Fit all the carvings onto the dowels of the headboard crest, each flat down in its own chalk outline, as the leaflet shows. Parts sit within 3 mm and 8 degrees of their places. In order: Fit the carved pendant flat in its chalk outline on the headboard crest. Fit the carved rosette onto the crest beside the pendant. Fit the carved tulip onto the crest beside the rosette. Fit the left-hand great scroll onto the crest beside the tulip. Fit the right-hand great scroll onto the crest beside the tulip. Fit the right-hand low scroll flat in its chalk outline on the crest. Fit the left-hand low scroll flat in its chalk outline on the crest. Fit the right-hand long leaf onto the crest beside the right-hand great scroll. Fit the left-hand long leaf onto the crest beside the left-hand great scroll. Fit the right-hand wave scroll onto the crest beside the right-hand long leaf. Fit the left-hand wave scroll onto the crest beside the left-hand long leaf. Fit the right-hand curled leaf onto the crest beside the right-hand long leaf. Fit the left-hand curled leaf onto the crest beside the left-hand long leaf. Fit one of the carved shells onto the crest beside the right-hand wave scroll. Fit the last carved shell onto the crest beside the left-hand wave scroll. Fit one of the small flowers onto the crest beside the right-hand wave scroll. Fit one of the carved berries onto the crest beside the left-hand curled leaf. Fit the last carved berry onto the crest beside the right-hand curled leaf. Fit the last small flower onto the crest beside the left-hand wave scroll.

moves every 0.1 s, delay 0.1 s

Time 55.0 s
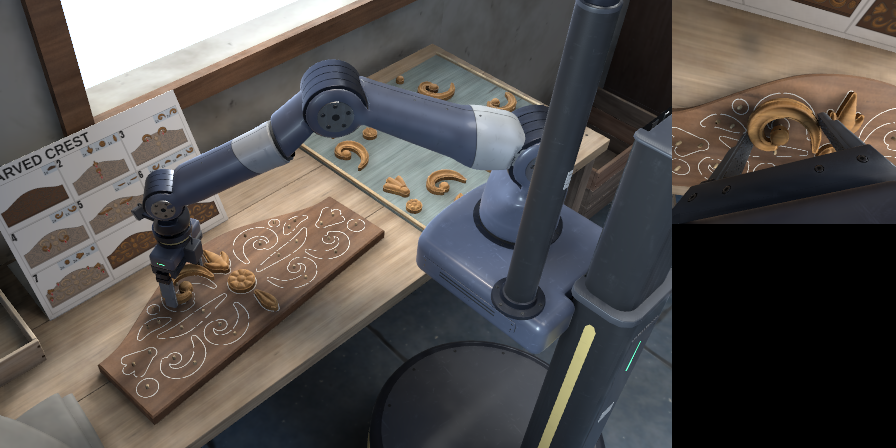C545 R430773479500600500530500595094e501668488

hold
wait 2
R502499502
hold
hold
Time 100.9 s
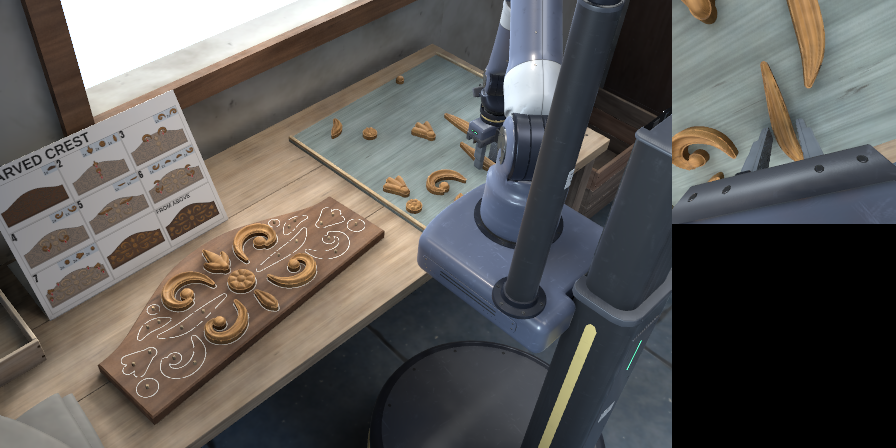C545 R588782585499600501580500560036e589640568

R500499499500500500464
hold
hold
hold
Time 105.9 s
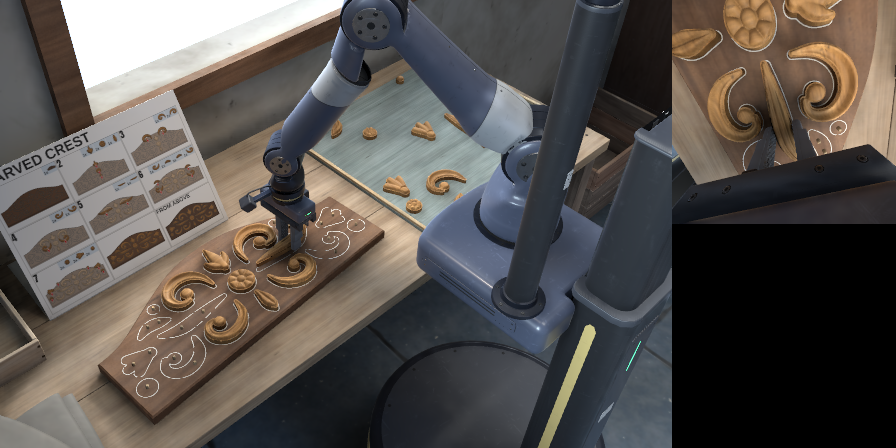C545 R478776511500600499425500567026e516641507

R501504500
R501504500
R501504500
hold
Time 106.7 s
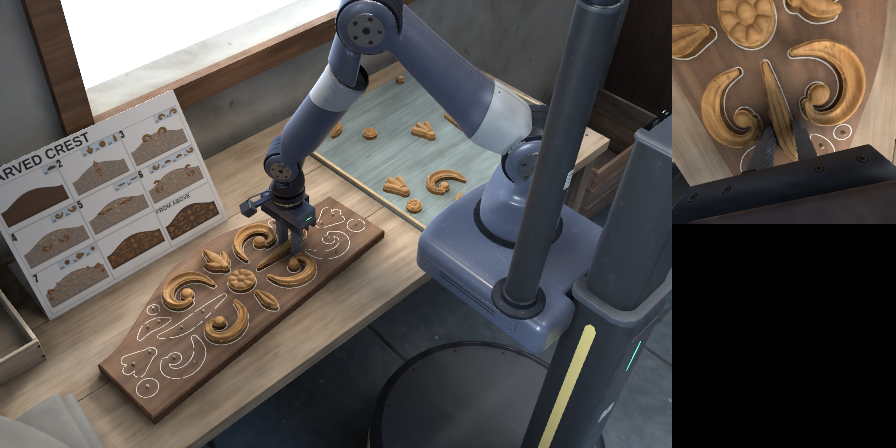C545 R478779511500600499425500567030e515643507

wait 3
R501494501
R501488501
R502481501
R504478503500501500507
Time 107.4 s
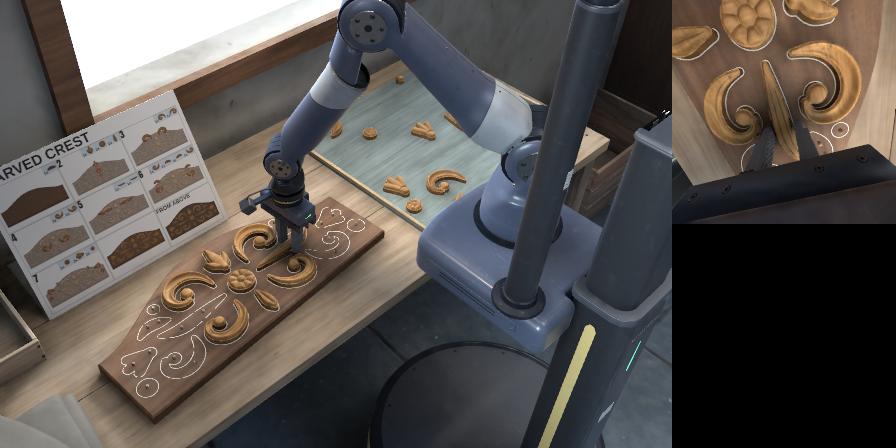C545 R478776511499600499425500567030e516641507

R513481512500506500500
R524486523500511500500
R536492534500516500500
R543497541500519500500
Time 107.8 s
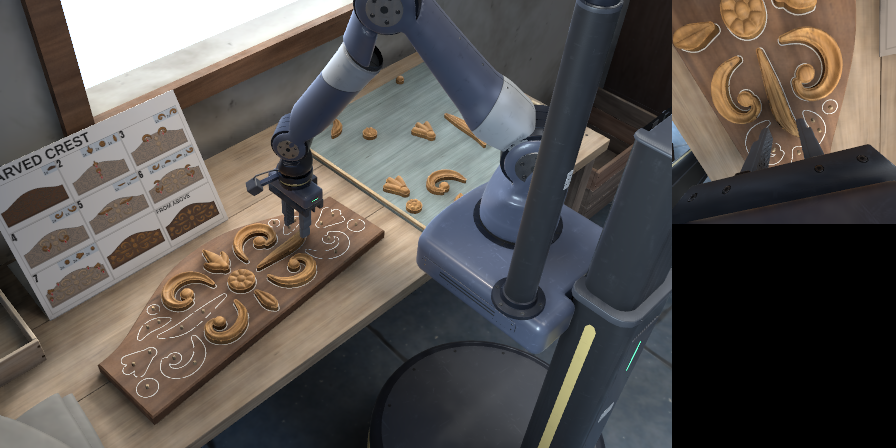C545 R485768518499600499434500575037e525633513

R548500544500521500500
R548500544501522499500
R548500545501522499500
R547500545500521500500
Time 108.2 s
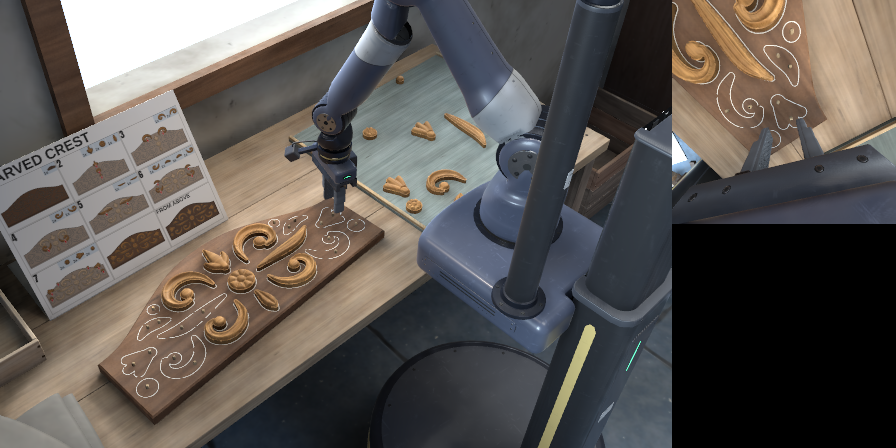C545 R505768538499600500461500592037e534629526

R548500545500521500500
R548500545501522499500
R547500545501522499500
R547499546500522500500
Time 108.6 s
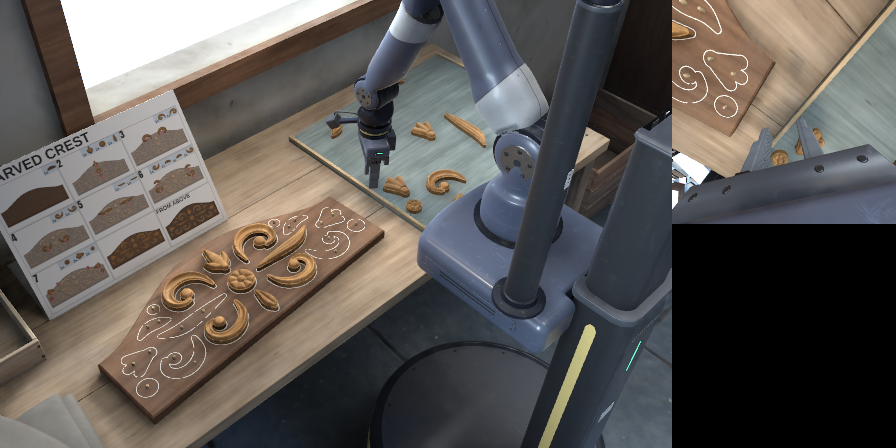C545 R525768558499600500492500600037e547629541

R547499545500521500500
R548500545501521499500
R547500544501521499500
R547500546500522499500
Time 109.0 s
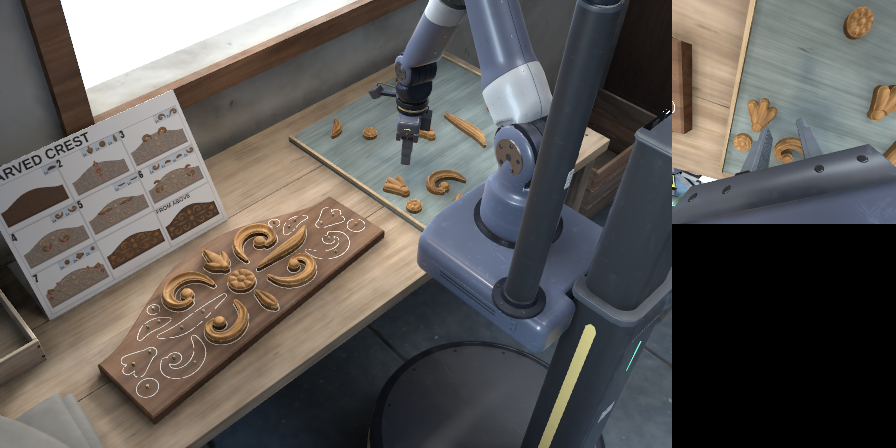C545 R545768577499600500524501597037e562630552

R547500546500522499500
R547500545501521499500
R548502545501521499500
R545504544500521499500
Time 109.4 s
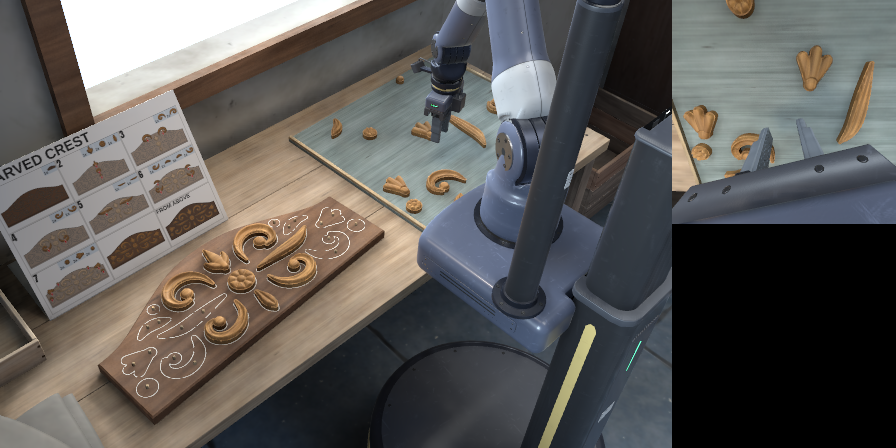C545 R565768597499600500554500584037e575634561

R542507541500519499500
R536509534501516500500
R524509522501511500500
R512506511500506499500
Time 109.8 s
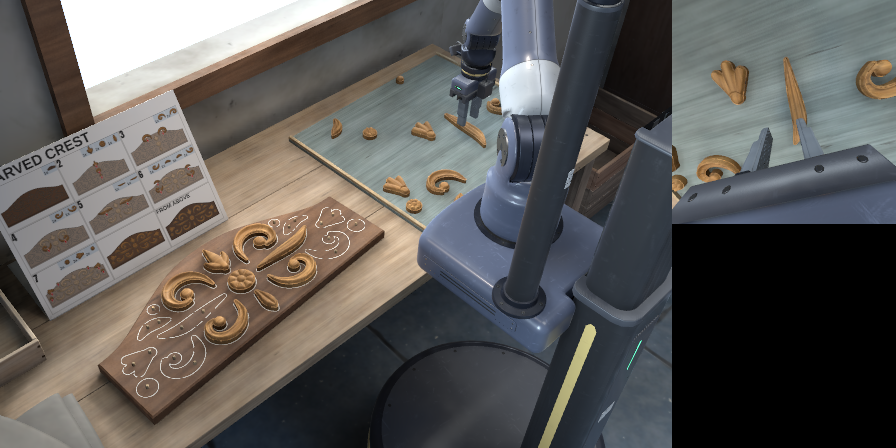C545 R582771614499600500575501566037e585642569

R504503504
hold
hold
hold
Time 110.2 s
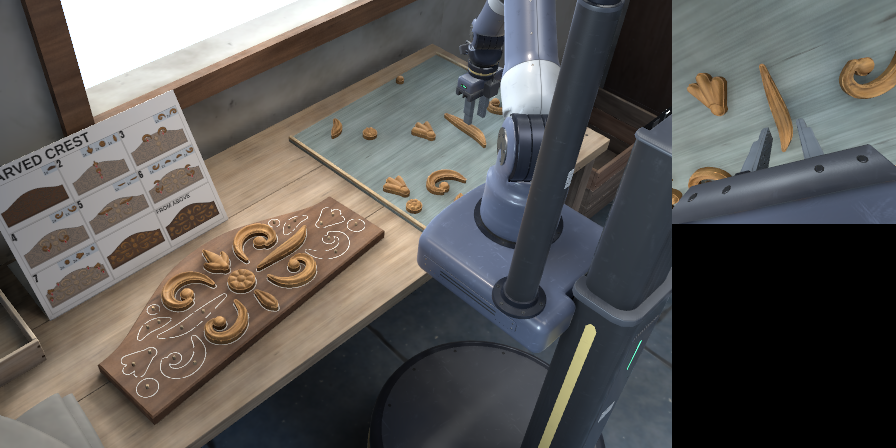C545 R584773616500600499577500564037e585643570

hold
R499499499
R498499499
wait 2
R500499499
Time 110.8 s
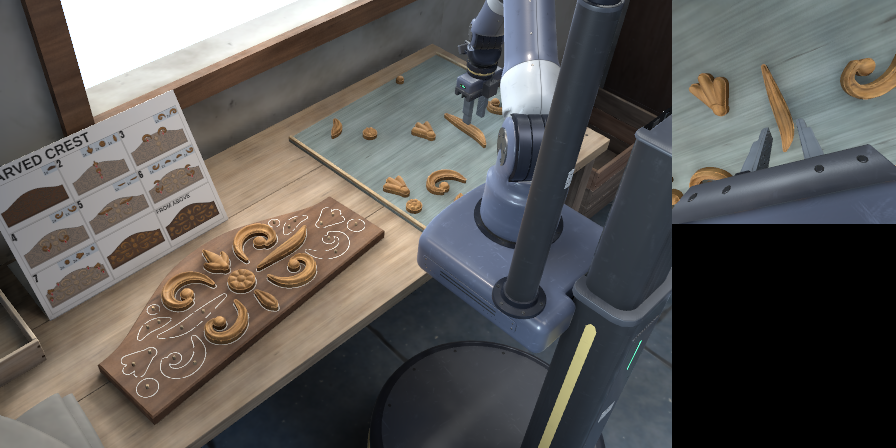C545 R583773615500600500577500564037e585643570

hold
R500501499
R500510499501500501500
R500518500
R501519500
R500516500
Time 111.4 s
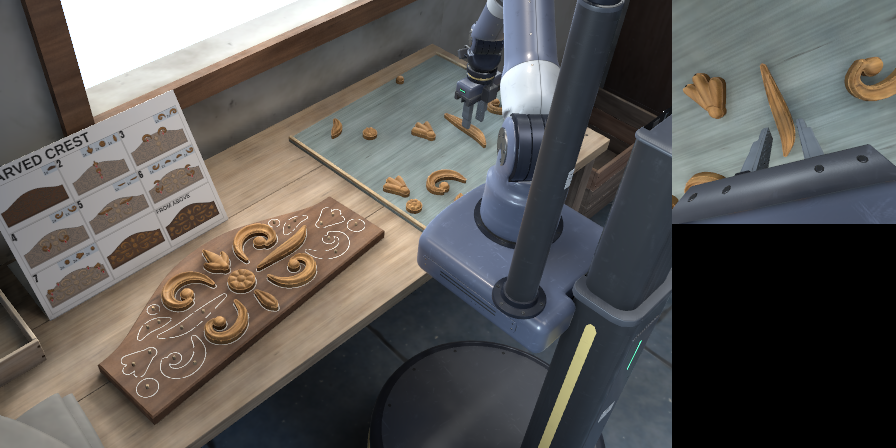C545 R583778615499600500577500564037e585647573

R500511499
R500506499
R500503499
hold
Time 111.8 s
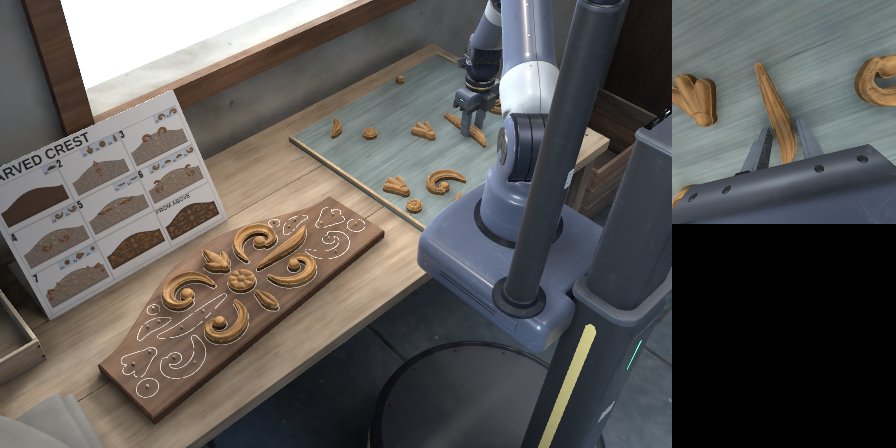C545 R583782616499600500577500564037e585649574

hold
R500499499500500500463
hold
hold
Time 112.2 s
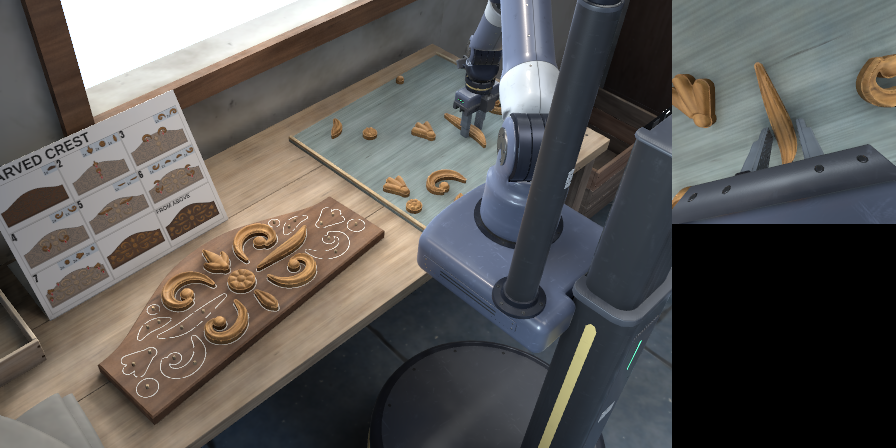C545 R583783615499600500577500564028e585649574

hold
hold
hold
R501492500
R500484500
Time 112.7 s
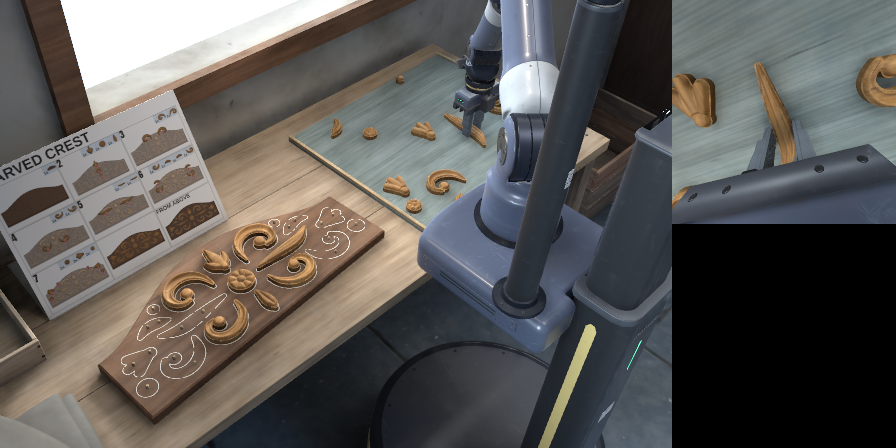C545 R583781616500600500577500564026e585649574

R499475498
R497469496
R489473487500503500500
R477481476500507500500
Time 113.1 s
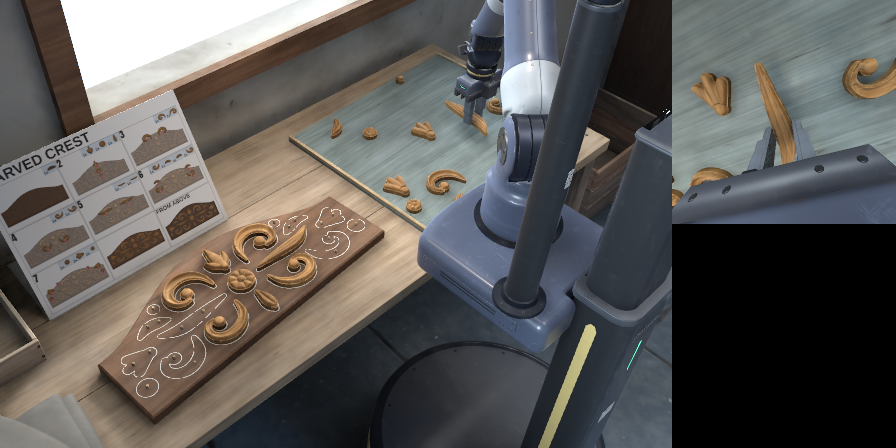C545 R581770613499600500578500563026e584640567

R466490466500509500500
R459496459500511500500
R456499455500512500500
R456500455500512500500
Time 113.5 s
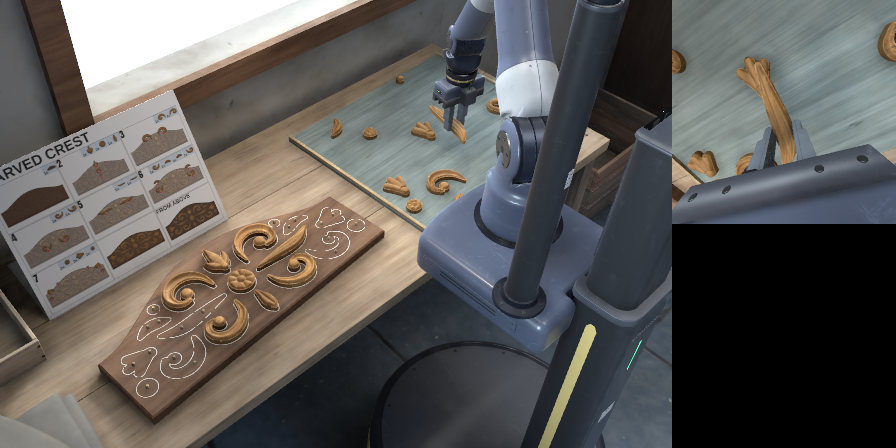C545 R565768596500600501587499550026e573633559

R456500456500512500500
R456500456499512501500
R455500455499512501500
R456500456500512500500
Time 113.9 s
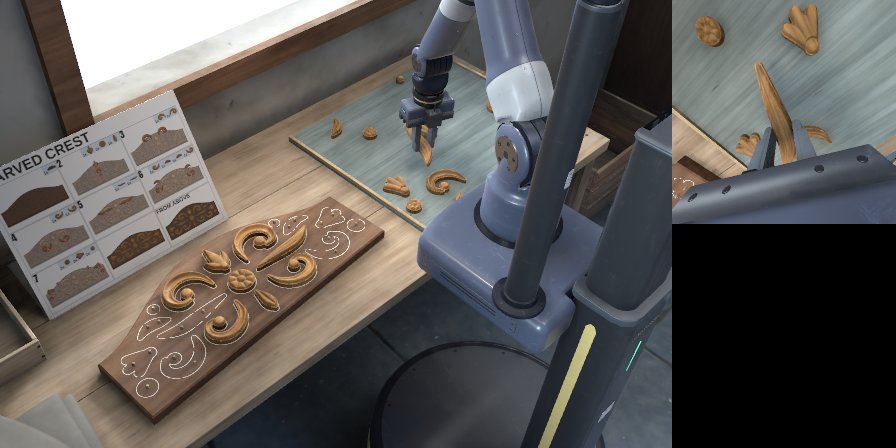C545 R546768577500600501594499533026e559629550

R456500455500512500500
R457499455499512501500
R456499456500512501500
R455500456500512501500
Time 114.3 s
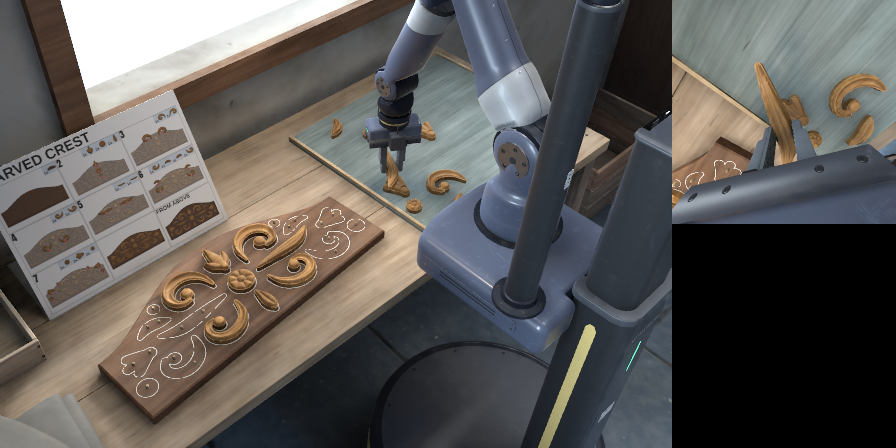C545 R526768557501600501599499515026e545628538

R455500455499512501500
R455499455499512501500
R456499456500512501500
R455499456500512500500
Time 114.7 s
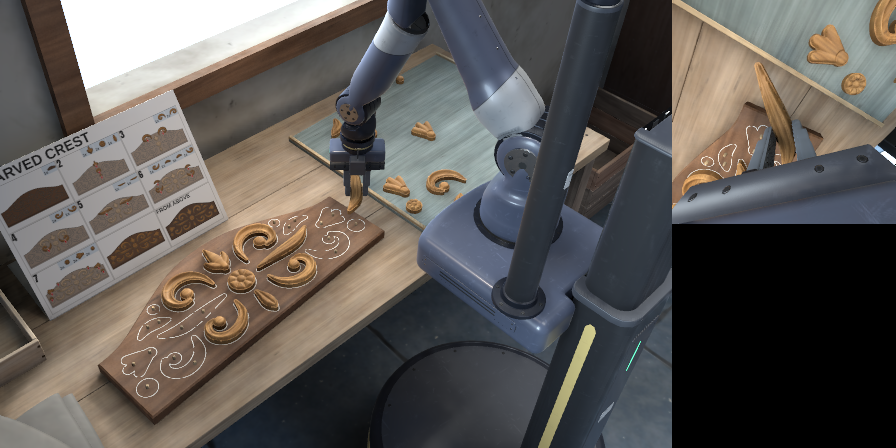C545 R507768537500600501600500497026e533629524

R455500456499512500500
R455500456499512501500
R455499455499512501500
R455499456499512501500
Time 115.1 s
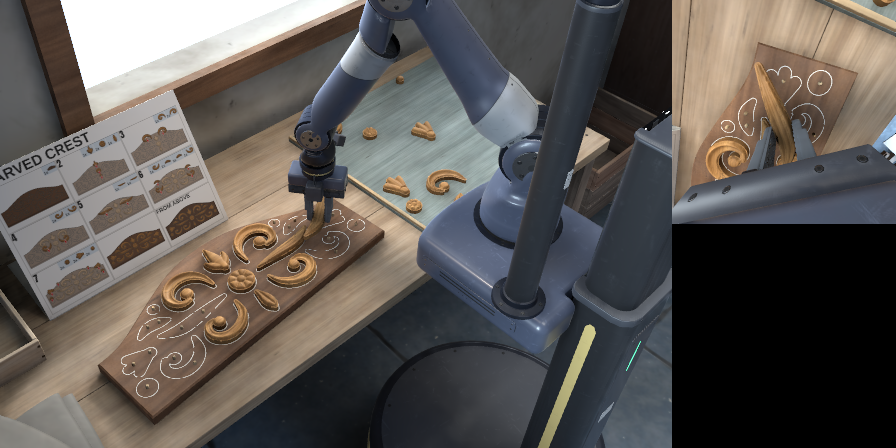C545 R488768517501600501598499480026e525632510

R454499456500512501500
R456499456500512500500
R457499456499512500500
R457499457499512501500
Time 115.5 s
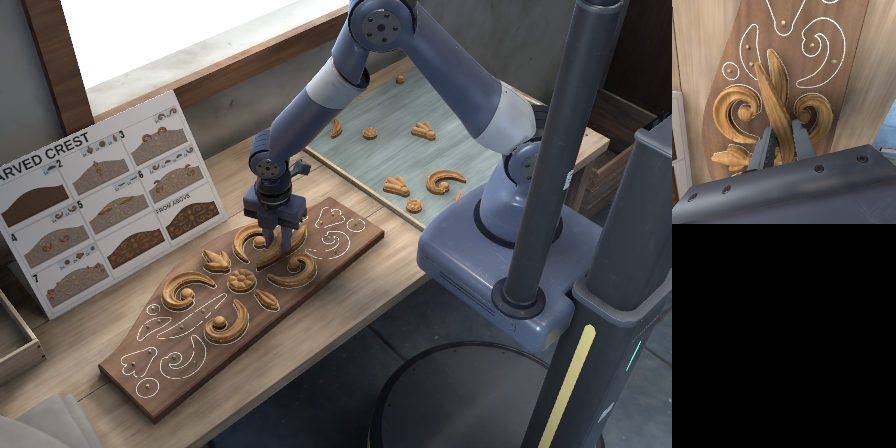C545 R469768497501600500592499462026e517639497

R456499456500512501500
R457499457500512501500
R456501456500512501500
R457504457500512501500
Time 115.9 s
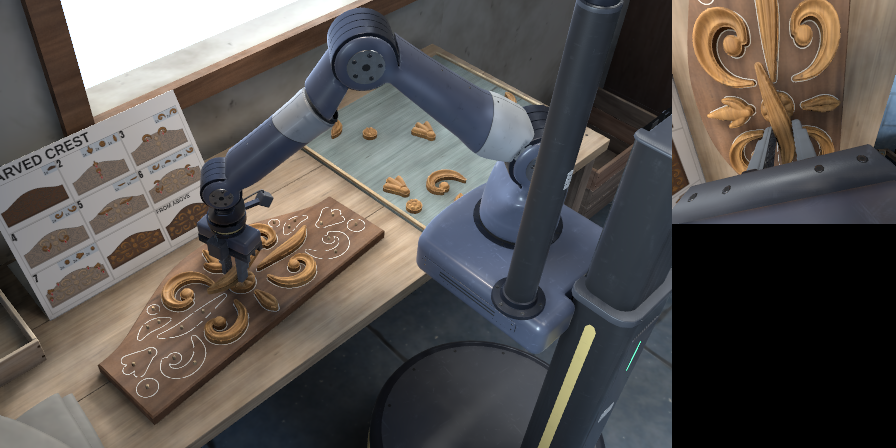C545 R450768477501600501584500446026e510650486

R461507460499511501500
R468509468499509501500
R480507480500506501500
R489505489500503500500
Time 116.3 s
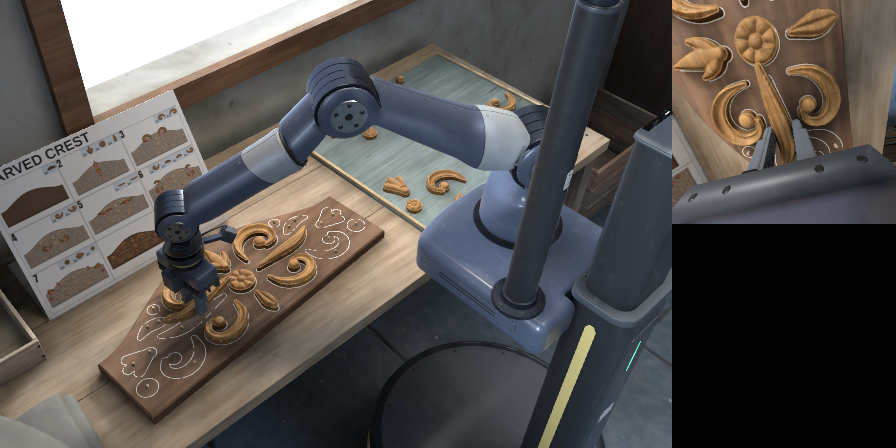C545 R436772463500600500576500435026e504664479

R496502496
hold
hold
hold
hold
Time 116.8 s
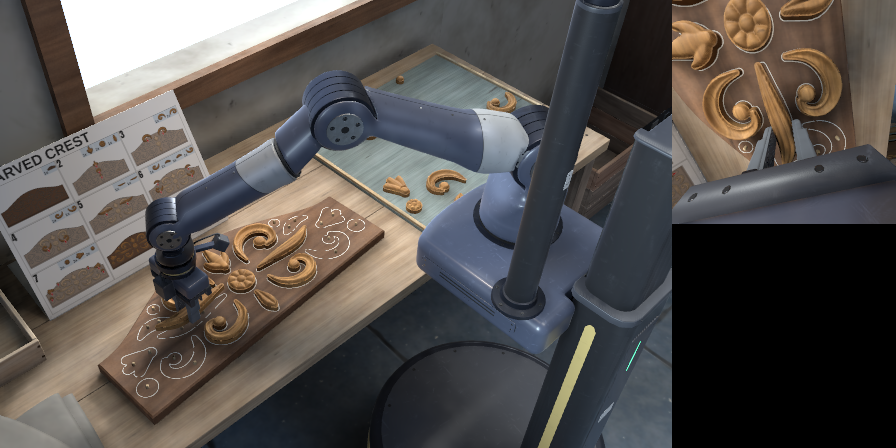C545 R434773462500600500575500434026e503666478

R502499501
R502499502
hold
hold
hold
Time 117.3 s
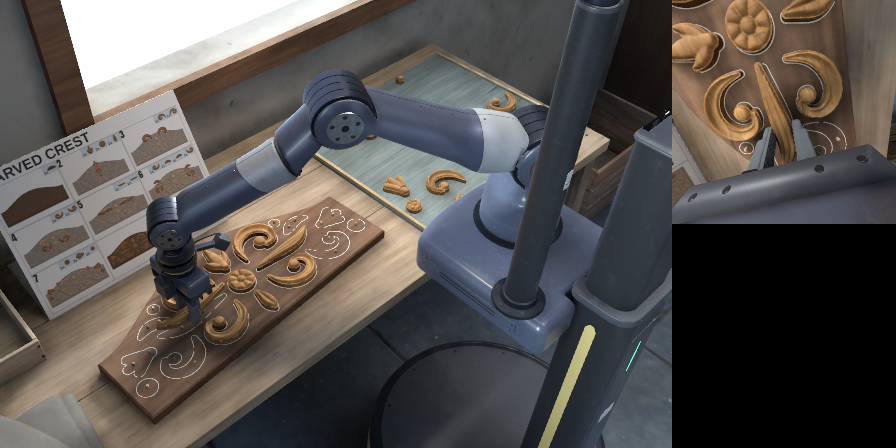C545 R435773462500600500575500434026e503666478

R501500500
R501503500500500501500
R501505500
R501505500
R500504500
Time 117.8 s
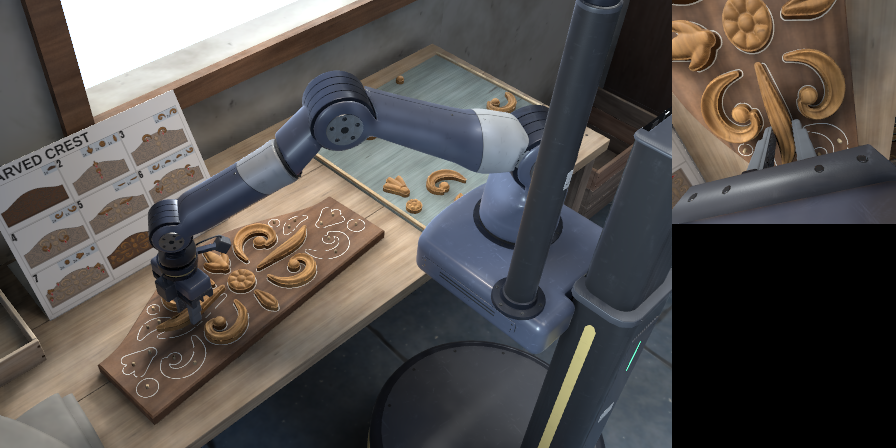C545 R435775462500600500575500434026e503667478

R500504500
R501504501
R501505501500500501500
R501505500
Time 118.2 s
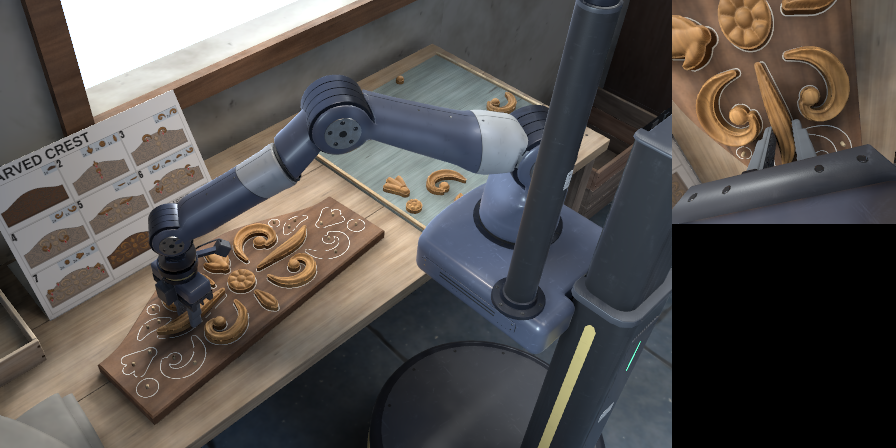C545 R435777462499600500575501434026e502669478

R501505500
R501504500
R501503500
hold
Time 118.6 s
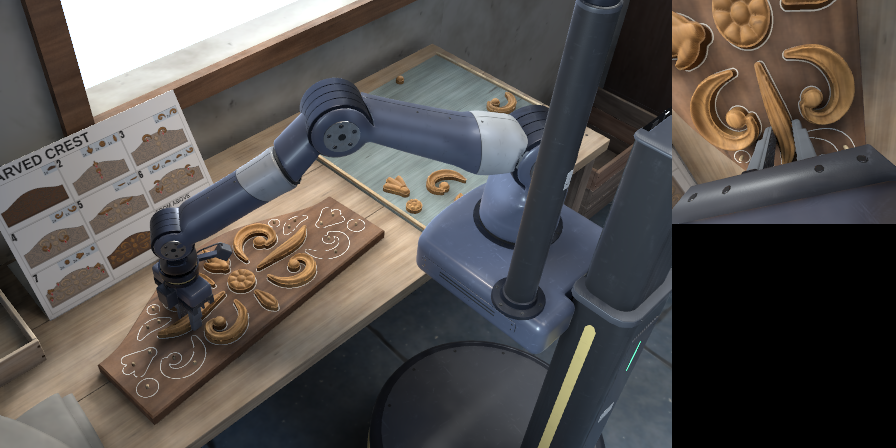C545 R434779462499600500575501434026e502670478

hold
R501499500
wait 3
R501499500500500500510
R501499500500500500504
hold
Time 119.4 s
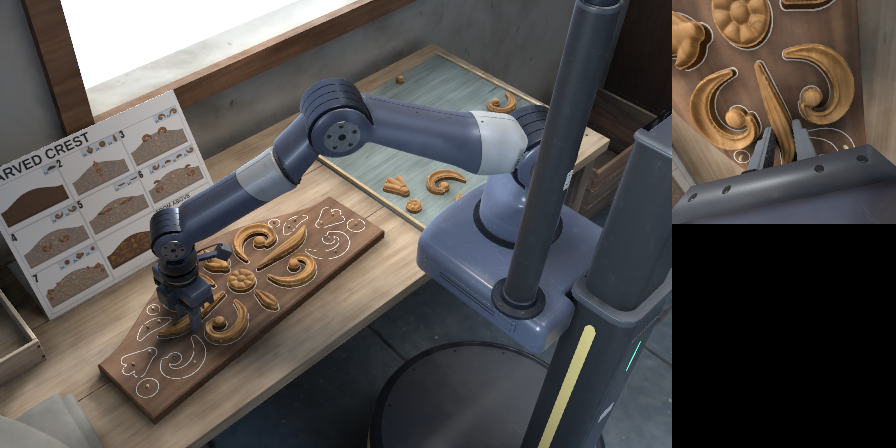C545 R434779462499600500575501434035e502670478

hold
hold
hold
R501495501
R502490501
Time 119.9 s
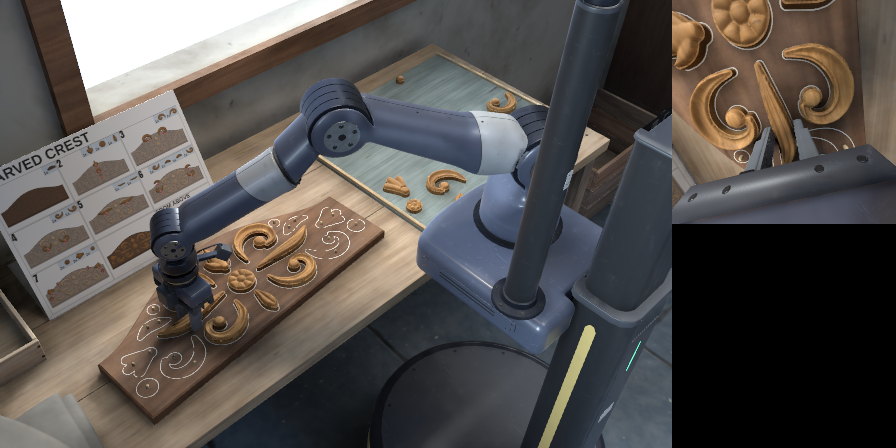C545 R434778462499600500575501434030e502669478

R502482501
R504477503500500500540
R514479511
R527486521500501500500
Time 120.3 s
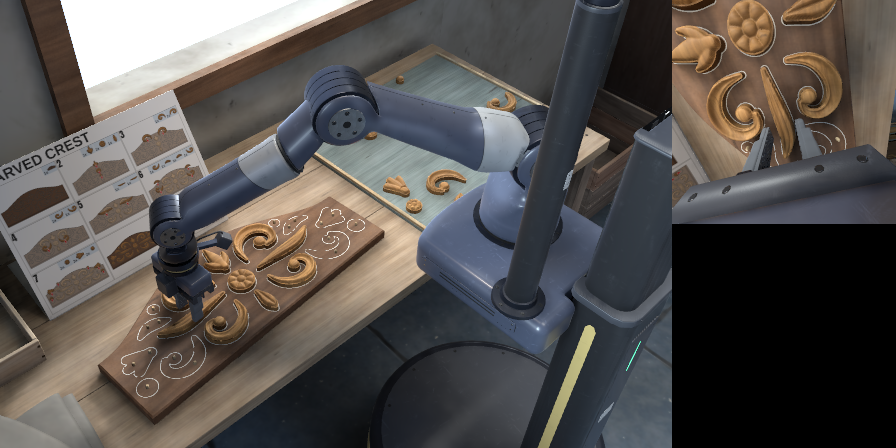C545 R437770464499600500575501434043e505661479

R539492531500502500500
R547497537
R551499541500501500500
R551500541500502500500
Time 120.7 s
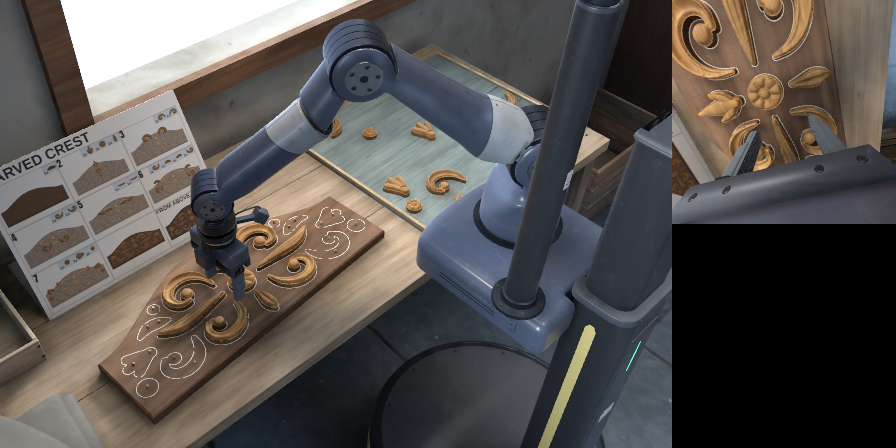C545 R456768480499600500574501433070e513646488

R551500541500502499500
R551500540500502499500
R551500540
R552500541500501499500
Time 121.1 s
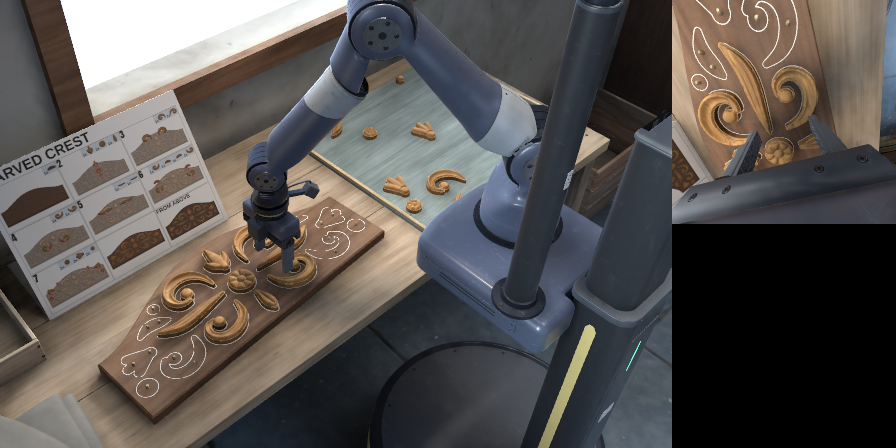C545 R478768498499600500572501430070e520635498

R551500540500502499500
R551500540
R550499540501501500500
R551500541501502500500
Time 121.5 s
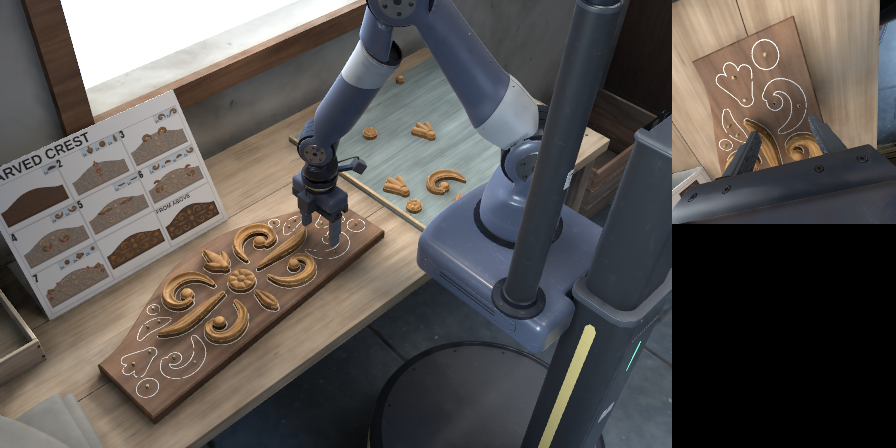C545 R499768516499600500570500429070e528629510

R552500542
R551500541500502499500
R550500541
R551500542500501499500
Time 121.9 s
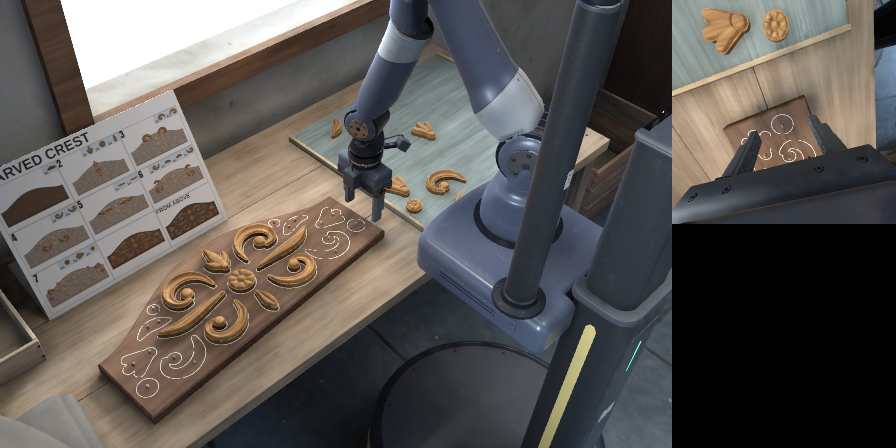C545 R521768534500600500568500427070e538627526

R551500541500502500500
R551500542
R551502542501501499500
R550505541501502499500
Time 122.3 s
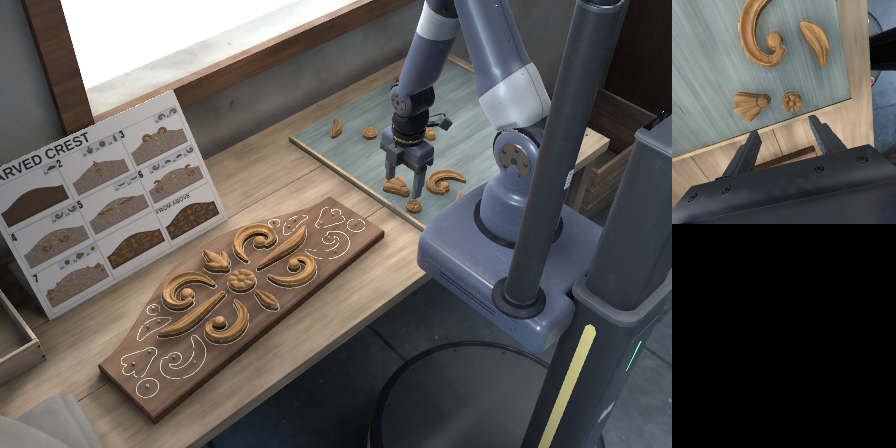C545 R543768552499600499567500425070e552626541

R546508537
R539510532
R526509522
R513506512
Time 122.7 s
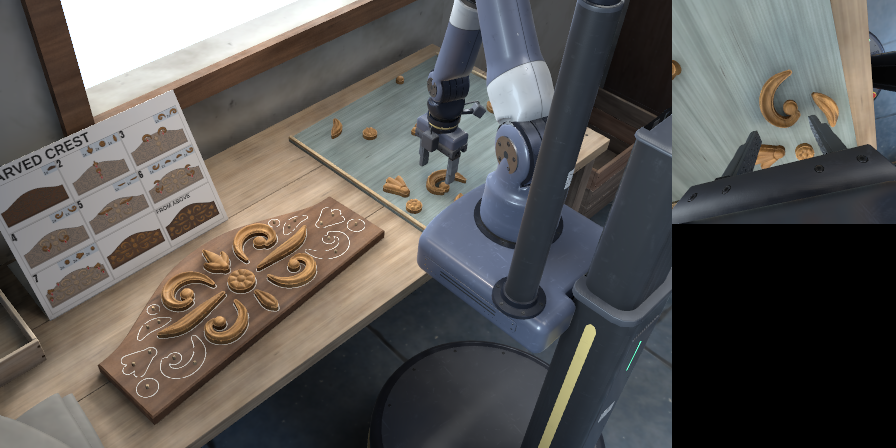C545 R559772565499600500566500425070e565630553

R504504505500501499500
R501501502
hold
hold
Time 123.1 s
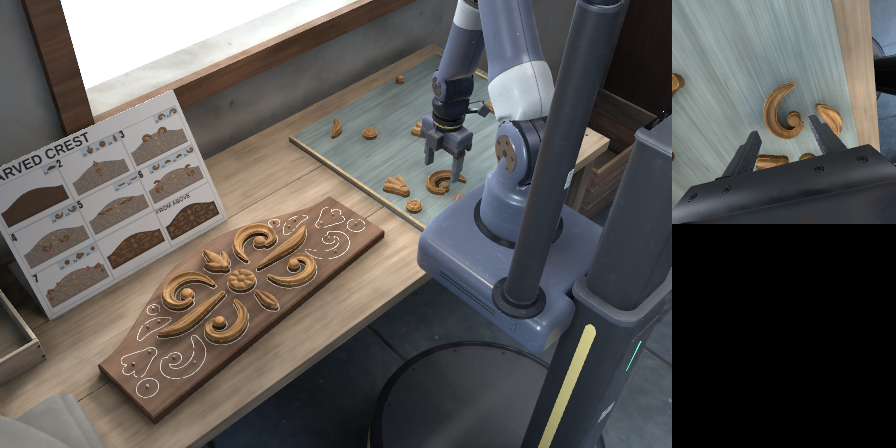C545 R560773567500600499565499424070e565631555

R500500500
hold
R500500499
R499501499
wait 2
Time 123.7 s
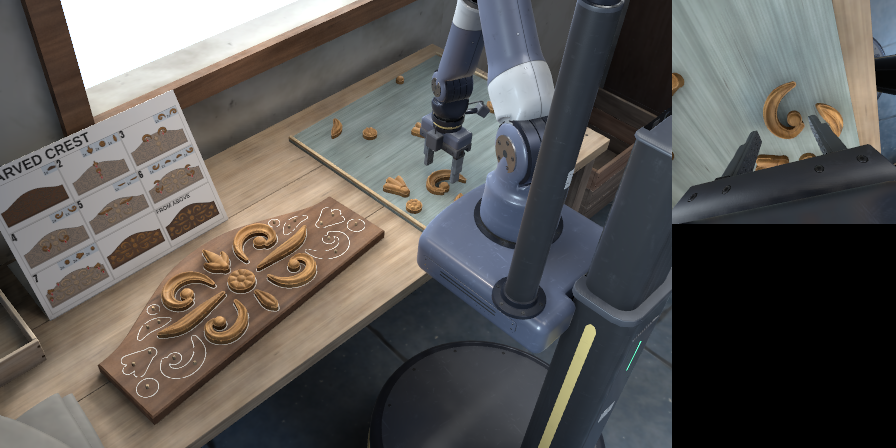C545 R560773567500600500565499424070e565631555

hold
R501508500501499500500
R501516500
R500518500
R500515500
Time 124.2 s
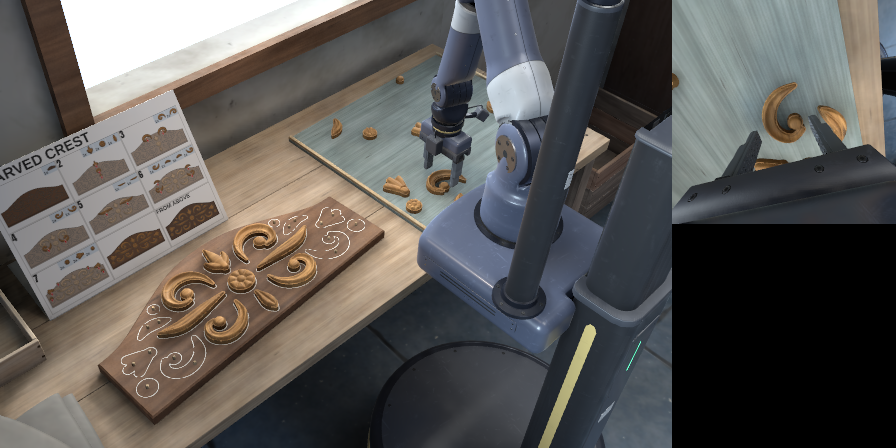C545 R560778567500600500566500425070e563636559

R500511499
R501507499
hold
R500500500
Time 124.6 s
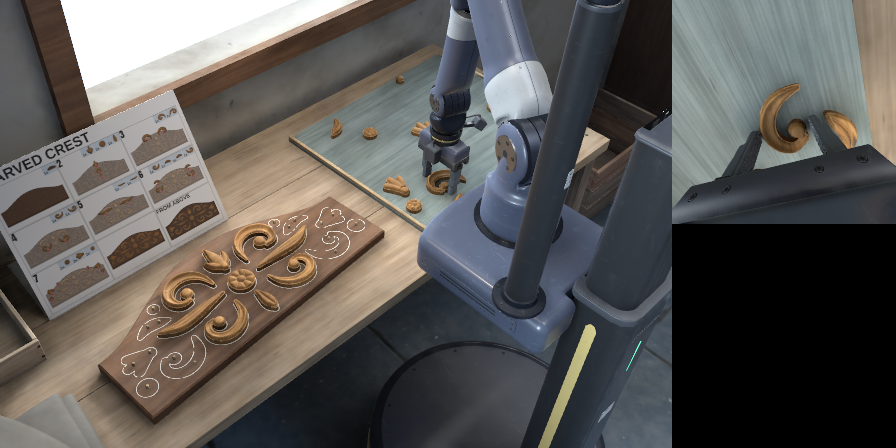C545 R560782567500600500566500425070e562639562

R500499500500500500460
R500500500500500500460
R501500500500500500460
R501500499500500500490
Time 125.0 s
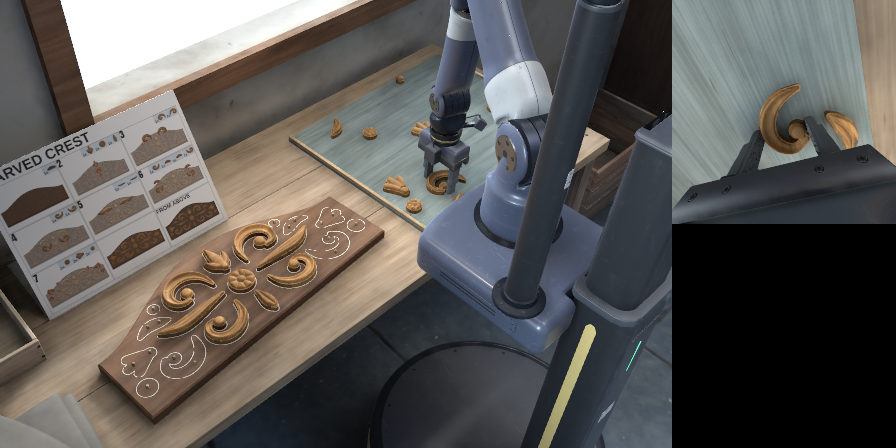C545 R560782567500600500566500425059e562639562

R500500499500500500490
R500500499500500500490
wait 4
R501493500
R501484500
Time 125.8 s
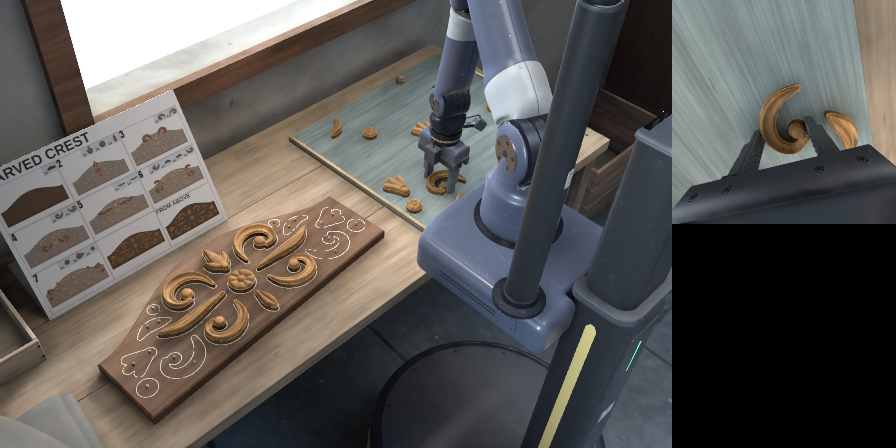C545 R560782567500600500566500425059e562638561

R500475499
R499470498500497500500
R494473494500489501500
R488480489500481501500
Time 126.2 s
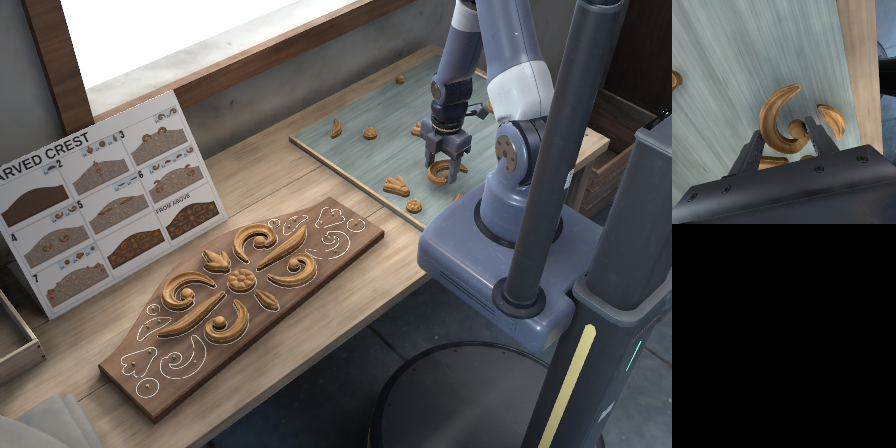C545 R559771566500600501569500427059e565628551

R482490485500472500500
R478497482500465500500
R477500479500462500500
R477500479500463500500
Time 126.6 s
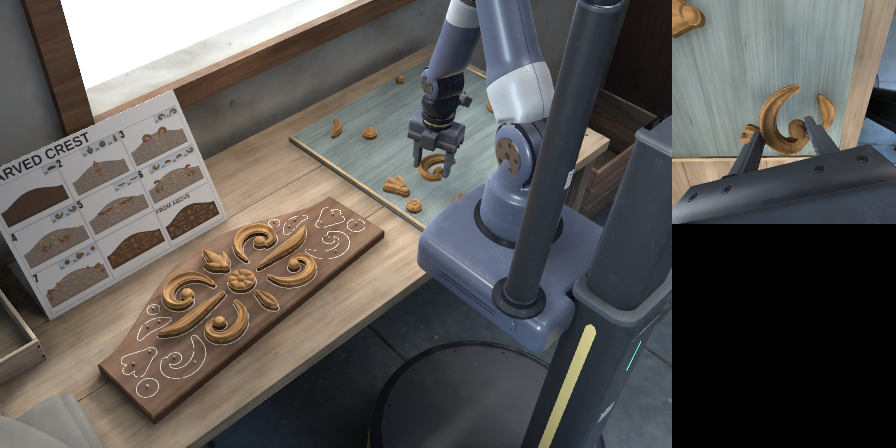C545 R551768559500600501594500465059e558625544

R477499480499462500500
R477499480499462500500
R477500480500463501500
R477500479500463501500
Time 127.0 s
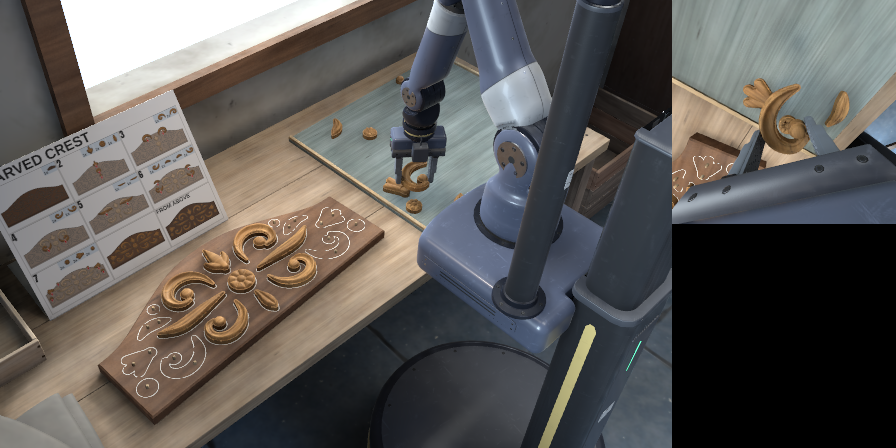C545 R541767550500600500598500522059e550625538

R477500480499463500500
R477499480499462500500
R477499479500462500500
R477499479500462501500
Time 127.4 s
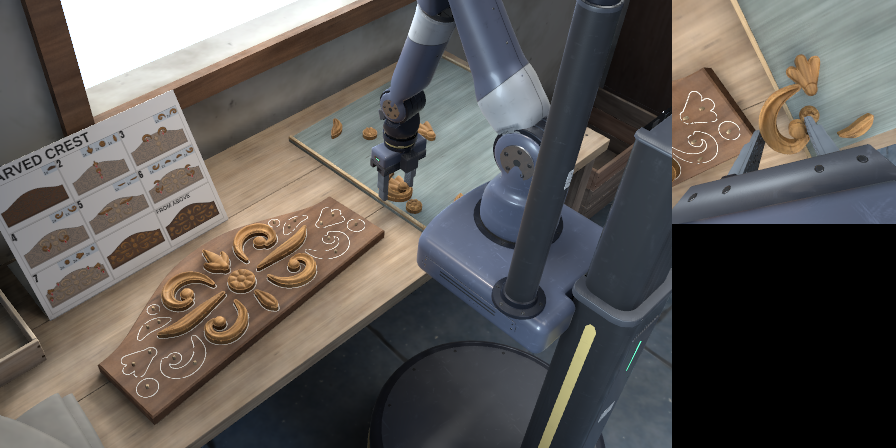C545 R531767541500600500570500571059e542625530

R477500480499462501500
R477500481499462500500
R477500480500463500500
R478499480500463500500
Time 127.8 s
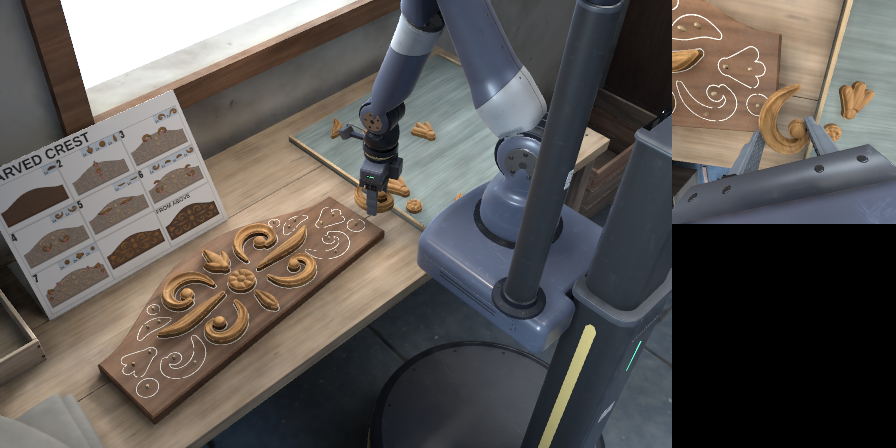C545 R520768532500600500520500598059e536626522

R478499480500462500500
R477500480500462501500
R477502480499463501500
R478504481499463500500
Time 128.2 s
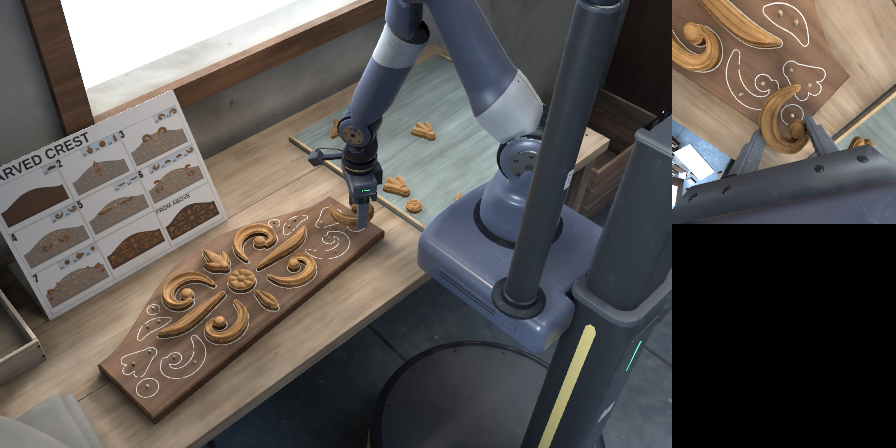C545 R510768523500600500463500593059e531628515

R480507482500466500500
R483509485500472501500
R489509490500481500500
R495506495500490500500
